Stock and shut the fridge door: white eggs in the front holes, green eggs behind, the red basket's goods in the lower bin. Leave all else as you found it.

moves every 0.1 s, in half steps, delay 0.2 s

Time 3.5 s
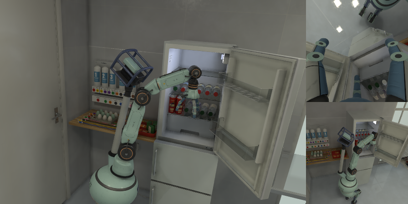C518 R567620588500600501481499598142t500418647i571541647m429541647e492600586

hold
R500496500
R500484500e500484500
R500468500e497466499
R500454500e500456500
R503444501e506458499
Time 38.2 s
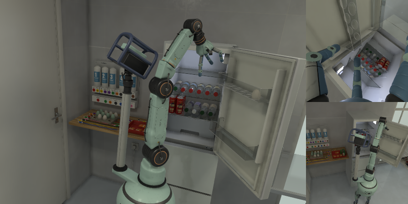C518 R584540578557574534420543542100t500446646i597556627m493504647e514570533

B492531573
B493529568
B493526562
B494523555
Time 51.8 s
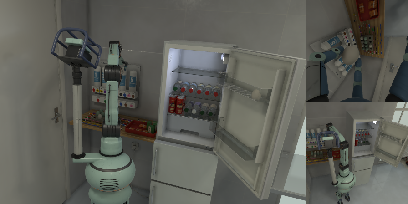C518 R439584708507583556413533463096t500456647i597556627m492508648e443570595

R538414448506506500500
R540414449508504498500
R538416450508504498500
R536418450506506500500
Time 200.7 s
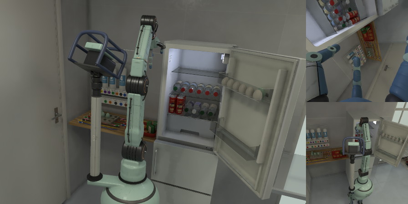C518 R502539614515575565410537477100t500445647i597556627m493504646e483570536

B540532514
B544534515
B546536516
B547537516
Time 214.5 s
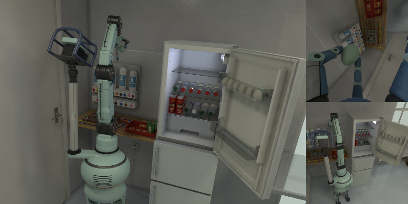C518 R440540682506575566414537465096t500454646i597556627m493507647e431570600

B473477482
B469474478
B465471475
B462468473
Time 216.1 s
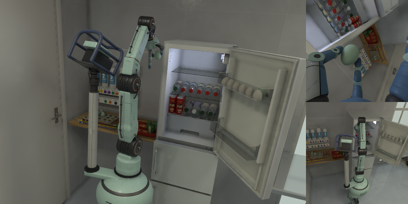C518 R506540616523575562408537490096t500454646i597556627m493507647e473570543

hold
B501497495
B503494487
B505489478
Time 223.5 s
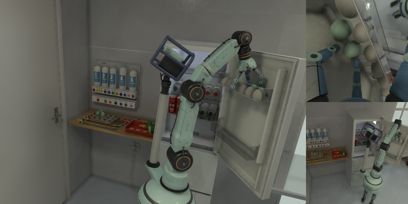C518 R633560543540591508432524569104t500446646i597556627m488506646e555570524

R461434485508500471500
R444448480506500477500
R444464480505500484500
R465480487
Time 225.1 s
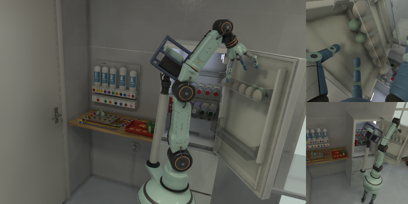C518 R622539539565575515441537572100t500445646i597556627m493504646e543570523

hold
B500501502
B499503508
B497506516
B496510524
B494514532
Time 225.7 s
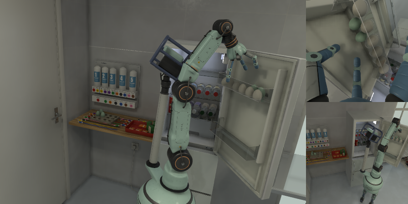C518 R622539540564575516440536571100t500445646i597556627m493504646e543570523

B493517541
B492519548
B490522555
B489524560
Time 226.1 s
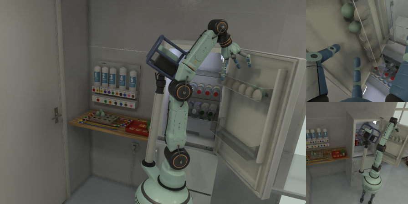C518 R616539551563575522434537565100t500445646i597556627m493504646e539570526

B488527565
B487529571
B486530575
B485531579
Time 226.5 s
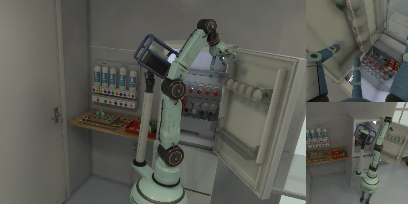C518 R601539570558575532423537553100t500445646i597556627m493504646e530570532

B484532581
B484533583
B484533582
B484533583
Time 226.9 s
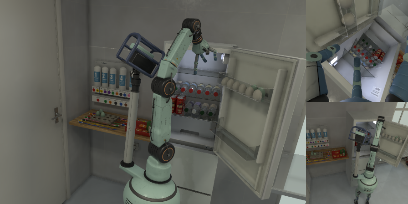C518 R578539591549575545413537533100t500445646i597556627m493504646e517570537

B485533582
B485531579
B486530576
B486529574
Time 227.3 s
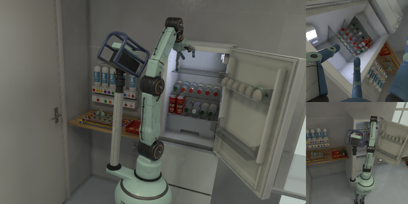C518 R544539607535575557407537508100t500445646i597556627m493504646e499570538

B487528570
B488526564
B490524559
B491521552
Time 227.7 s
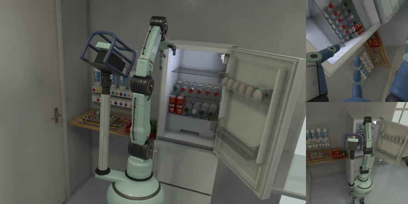C518 R519539612523575562408537490100t500445646i597556627m493504646e490570537

B492518544
B493515538
B495512530
B497509521
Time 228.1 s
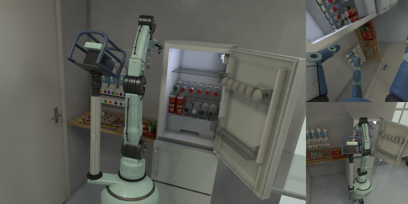C518 R498539613513575565410537475100t500445646i597556627m493504646e481570534

B498505512
B500502505
B505503502
B514507503
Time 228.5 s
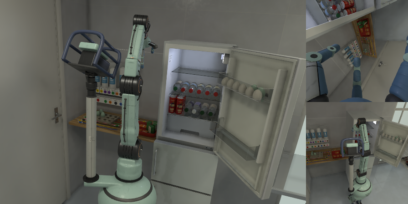C518 R488539612508575566412537469100t500445646i597556627m493504646e477570532

B524512506
R494502511499500498500 B533517509
B541522511
B547525512
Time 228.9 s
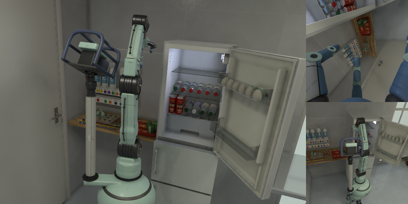C518 R486539617507575566413537468100t500445646i597556627m493504646e475570538

B552528514
B555530515
B558532515
B560533516
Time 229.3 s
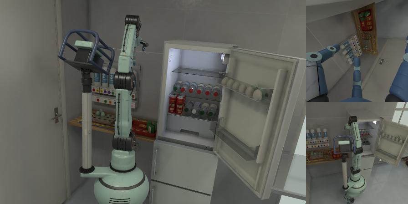C518 R472539637505575566414537465100t500445646i597556627m493504646e464570557

B559532516
B557530515
B554528514
B548526513
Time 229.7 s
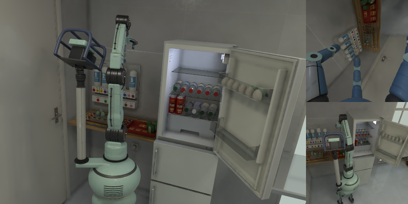C518 R452539663502575566416537461100t500445646i597556627m493504646e449570581

B542523511
R500498494 B535519509
B527514507
B518509505
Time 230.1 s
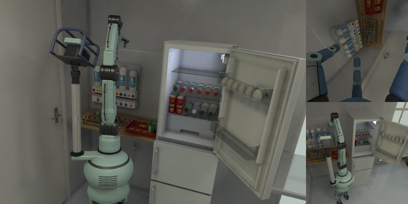C518 R435540683500575566417537458100t500445646i597556627m493504646e435570601

B509504502
hold
hold
hold
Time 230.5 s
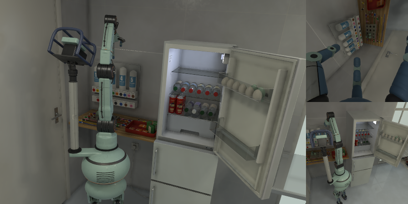C518 R429539691499575566418537456100t500445646i597556627m493504646e430570609

hold
hold
hold
hold
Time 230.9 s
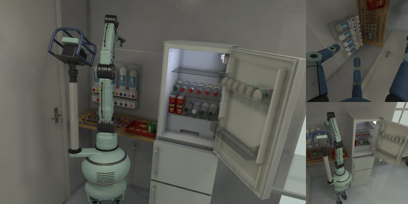C518 R429539690499575566418537456100t500445646i597556627m493504646e430570609

R493522512498500501500
R485548529
R479568543496500499500
R474576549494502500500
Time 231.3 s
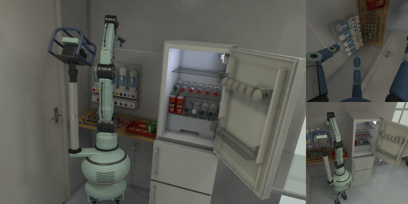C518 R429541691498575566418537456100t500445646i597556627m493504646e430570608

R474582553494502500500
R474584553496500499500
R474586553496500499500
R473584551494502500500
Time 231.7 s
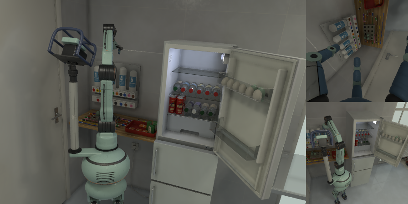C518 R424557701499578563418535456100t500445646i597556627m493504646e433571602

R472586554494502500500
R472584554494500500500
R474586555494500502500
R474586553496500501500
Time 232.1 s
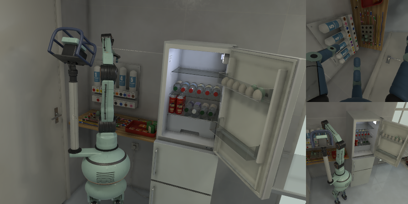C518 R418576713500580559417534455100t500445646i597556627m493504646e435570603

R474586553496500499500
R474586553494500500500
R472586554494502500500
R472586554494502500500
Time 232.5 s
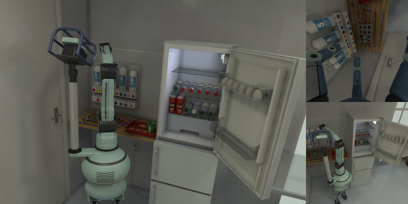C518 R412595724501583556417532454100t500445646i597556627m493504646e434570610

R474584553494500500500
R474586553496500501500
R474586553496500501500
R474584553494502500500
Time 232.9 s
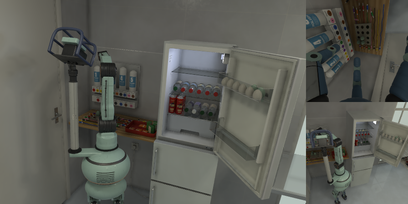C518 R406614736501586551417530453100t500445646i597556627m493504646e430570621

R472586554494502500500
R472586554496500501500
R474586553496500501500
R474584553494500500500
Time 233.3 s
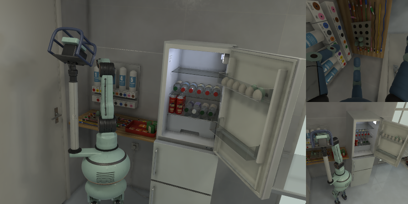C518 R400632747502588547416527453100t500445646i597556627m493504646e426572635

R474584553494500500500
R474586553496502499500
R474586553496502499500
R474586553496500501500
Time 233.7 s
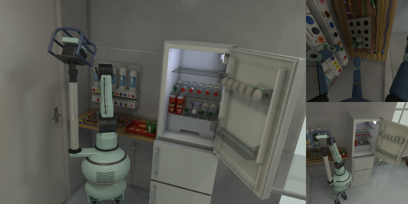C518 R394651759502590543416525451100t500445646i597556627m493504646e420578651

R474588553496500501500
R474586553496502501500
R472586554494502500500
R474584553494500500500
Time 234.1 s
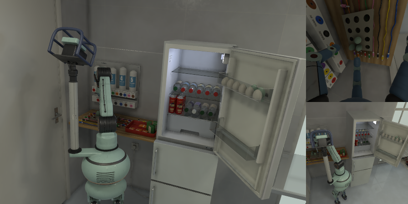C518 R388670770503592540416524451100t500445646i597556627m493504646e415588667

R475582551496500499500
R478576546496500501500
R479562537
R485544527498500501500
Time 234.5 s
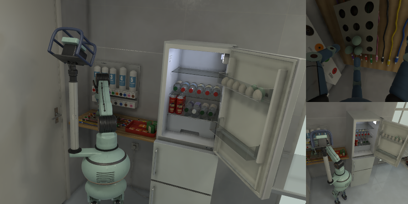C518 R382688782504594535416522451100t500445646i597556627m493504646e409603682

R492522515
hold
hold
hold
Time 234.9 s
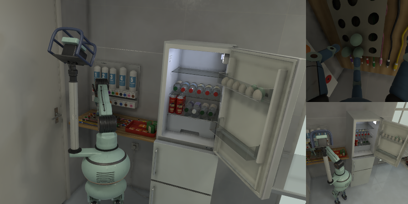C518 R379698788503594533415520451100t500445646i597556627m493504646e406613689

R503522503502502499500
R505544505
R507554504500502500500
R505548503
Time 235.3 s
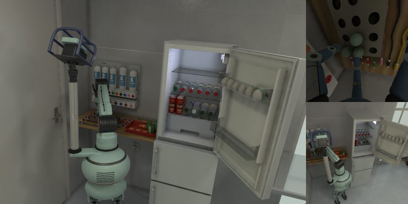C518 R379700788504594534415521451100t500445646i597556627m493504646e406614690

R504546501
R502542499
R500536500
R500532500
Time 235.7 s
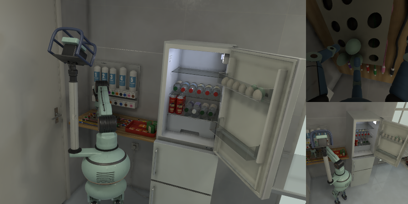C518 R380712789504594534415521452100t500445646i597556627m493504646e405619693

R502524501
R503514503
R502508501
Rm500499500
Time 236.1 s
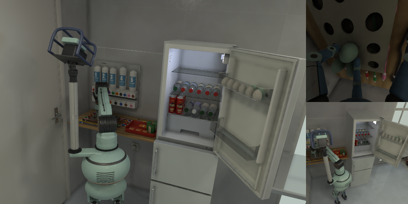C518 R381718789504594534415521452100t500445646i597556627m493504646e405621694

R502500501m500498500
hold
Rt500508500m500496500
hold
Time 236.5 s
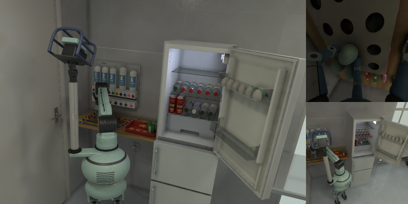C518 R381718789504594534415521452101t500445646i597556627m493505647e405622694

hold
Rt500510499m501496499
Rt500512499m502496498
Rt500513499
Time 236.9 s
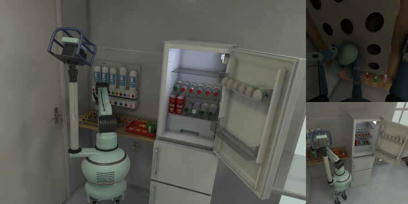C518 R381718789504594534415521452098t500449647i597556627m492504647e405622694

Rt500513499
Rm501494497
Rt500512498m500492497
hold
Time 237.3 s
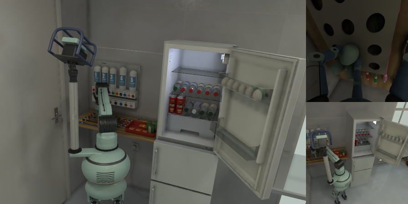C518 R381718789504594534415521452097t500453647i597556627m493506648e405622694

hold
hold
hold
R498488501
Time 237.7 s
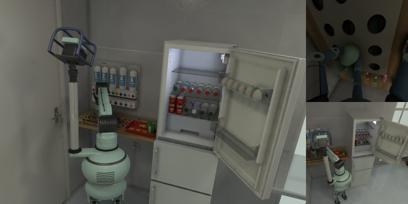C518 R381718789504594534415521452097t500454647i597556627m491507647e405622694

R500472500
R500452500
R500438500
R501420498
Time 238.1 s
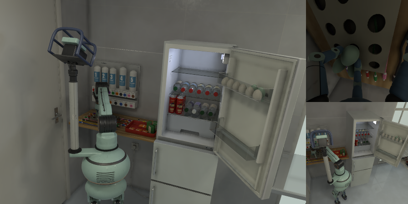C518 R381714789504594534415521452097t500455646i597556627m490508648e405619693

R505406495500502500500
R510398485502502499500
R515400473
R524404460504502499500
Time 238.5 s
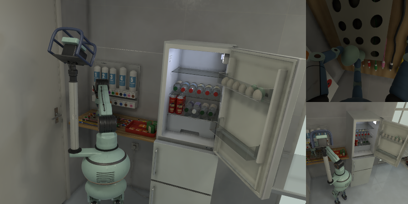C518 R381699789504594534415521452097t500455646i597556627m490508648e407613690

R531408449506504500500
R534412444506504500500
R533412443504502499500
R533414441504502499500
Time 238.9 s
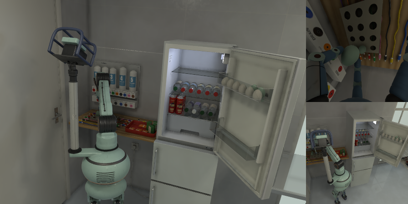C518 R386678781504593537414522455097t500455646i597556627m490508648e411598678

R533414443506504498500
R533412443506504498500
R533412443506504498500
R533414443
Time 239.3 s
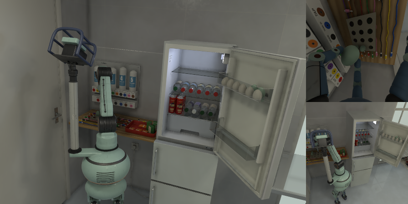C518 R394659768506591541413525458097t500455646i597556627m490508648e417584662

R533414443504502499500
R533414443506504498500
R535412440506504498500
R533414443506504498500
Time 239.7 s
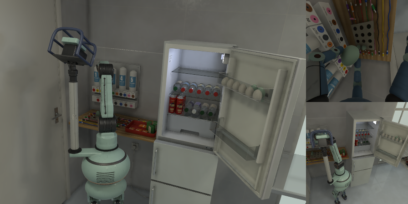C518 R401640756507589545412527460097t500455646i597556627m490508648e423575645

R533414443506504498500
R533412443506504498500
R535412440506502498500
R533414443504502499500
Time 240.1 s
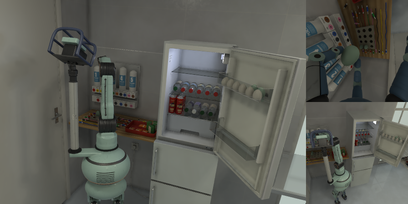C518 R409622743509586549411530464097t500455646i597556627m490508648e428571629

R533412443504504501500
R534414444506504500500
R533414443506504498500
R533414443506504498500
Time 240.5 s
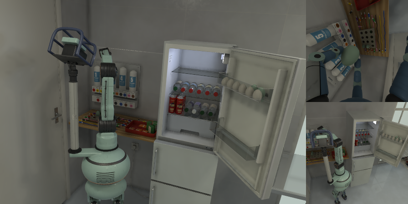C518 R416602730510584553411531467097t500455646i597556627m490508648e432570616

R533414443506504498500
R533414443506504498500
R533414443506504498500
R533414443506502498500
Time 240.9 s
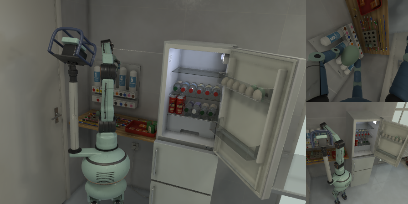C518 R424584718512581557410533471097t500455646i597556627m490508648e434570606

R533414443506504498500
R533414443506504500500
R533414443506504500500
R534418444506504498500
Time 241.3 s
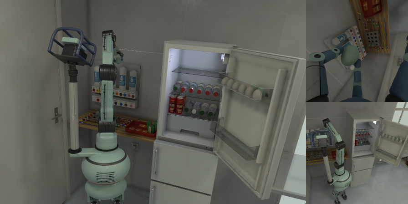C518 R431565705514579560410535475097t500455646i597556627m490508648e434571602

R531422449
R526436459504502499500
R519456472504502499500
R510476485
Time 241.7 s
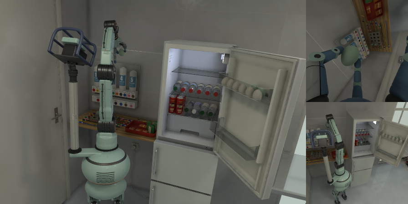C518 R439545692515576563409536478097t500455646i597556627m490508648e430570606

hold
hold
hold
hold
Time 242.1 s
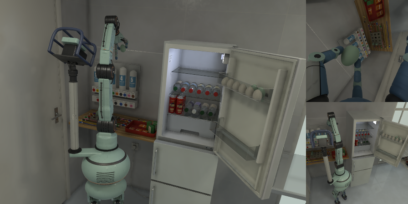C518 R441540689516575564409537479097t500455646i597556627m490508648e429570608

hold
B498499500
B491495500
B482490501
B472485502
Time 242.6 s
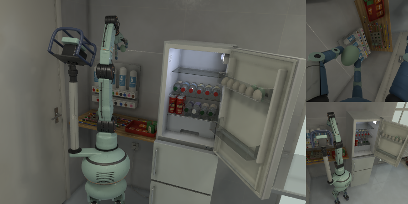C518 R441540689516575564409537480097t500455646i597556627m490508648e429570608

B464481502
R504498493 B456477502
B450473503
B446470503
